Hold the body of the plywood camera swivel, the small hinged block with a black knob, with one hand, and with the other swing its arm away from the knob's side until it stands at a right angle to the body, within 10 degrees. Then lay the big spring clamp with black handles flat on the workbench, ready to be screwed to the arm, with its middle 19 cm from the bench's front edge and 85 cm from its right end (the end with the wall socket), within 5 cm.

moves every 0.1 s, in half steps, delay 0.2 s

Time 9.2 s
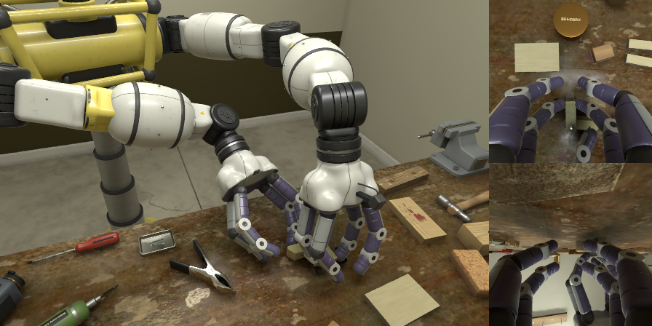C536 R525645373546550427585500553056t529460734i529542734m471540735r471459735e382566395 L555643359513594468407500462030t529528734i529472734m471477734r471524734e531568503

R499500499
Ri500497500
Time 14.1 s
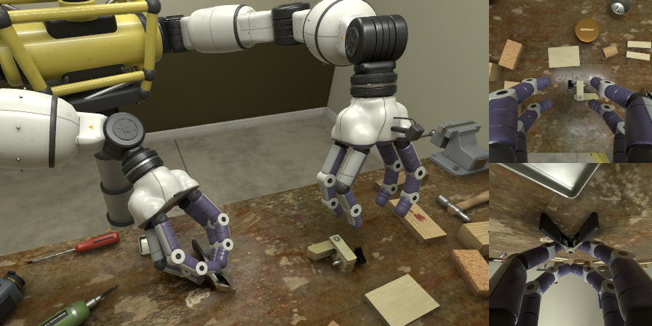C536 R486647359559564451564500577026t529474734i529526733m471510728r471490728e329560365 L570617375511594468406500467090t529558735i529443734m471442734r471558735e540557517

hold
hold
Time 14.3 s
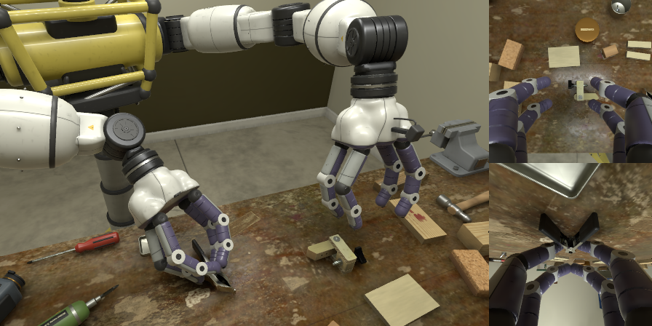C536 R486647359559564451564500577026t529474734i529526733m471510728r471490728e329560365 L570617375511594468406500467090t529558735i529443734m471442734r471558735e540557517

hold
R500494500 L507486528
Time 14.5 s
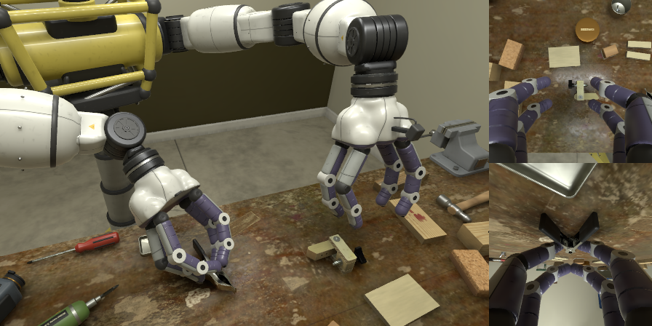C536 R486646359559564451564500577026t529474734i529526733m471510728r471490728e329559365 L570617375511594468406500467090t529558735i529443734m471442734r471558735e540557517

R500486500 L515474555e531478555
R501472501 L521468568
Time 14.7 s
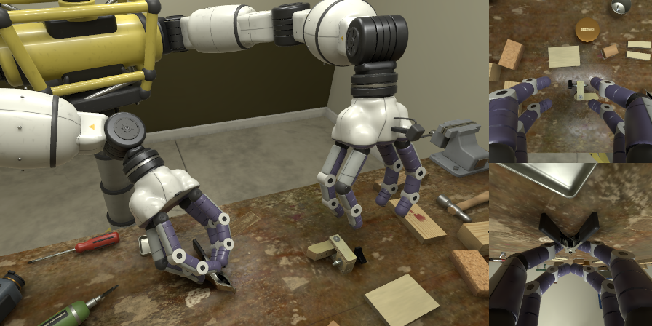C536 R486646359559564451564500577026t529474734i529526733m471510728r471490728e329559365 L570617375511594468406500467090t529558735i529443734m471442734r471558735e540557517

R504460504 L517476564
R511458502t500523490i500468487m500480491r500520491e507470510 L516486556
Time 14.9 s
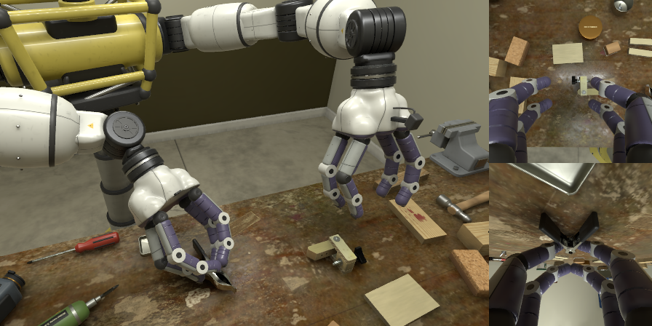C536 R486645359559564451564500577026t529474734i529526733m471510728r471490728e329559365 L572614382512594467406501467090t529558735i529443734m471442734r471558735e543555523

R517460505e512470511 L515490549
R513470507 L510494534
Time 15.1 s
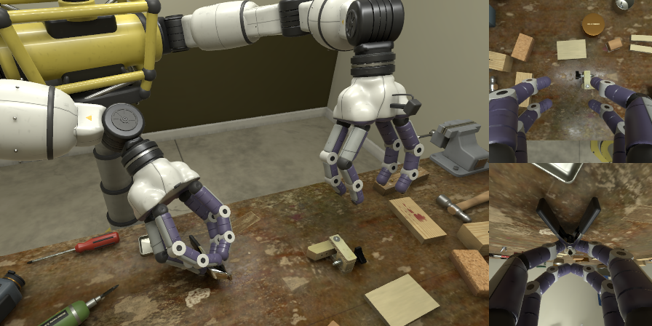C536 R487640359559564451564500577017t529478733i529521732m471510728r471490728e328557365 L574611389512593467406501467090t529558735i529443734m471442734r471558735e547553530

hold
L499502499
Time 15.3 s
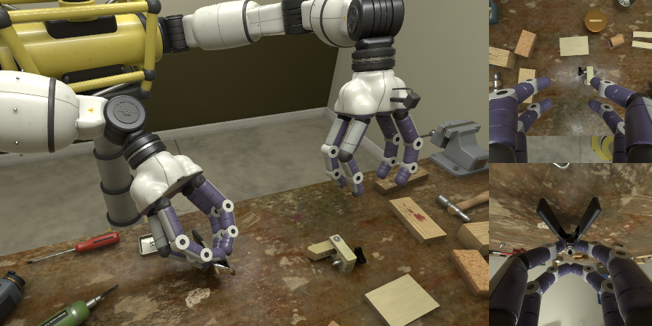C536 R489636360559564451564500577017t529478733i529521732m471510729r471490729e329554366 L575610394512594467406500467090t529558735i529443734m471442734r471558735e549553536

hold
hold
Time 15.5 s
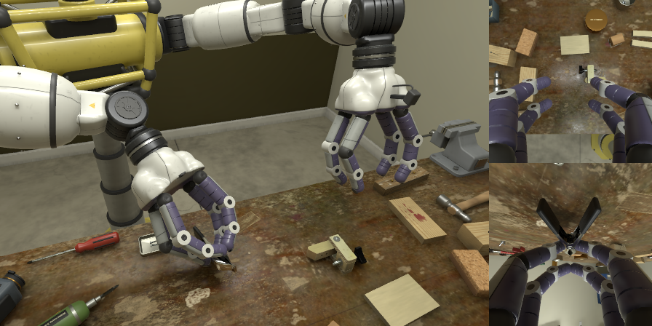C536 R489635360559564451564500577017t529478733i529521732m471510729r471490729e330553367 L575610394511594467406500467090t529558735i529442734m471442734r471558735e550553537

hold
R523484508500506500500
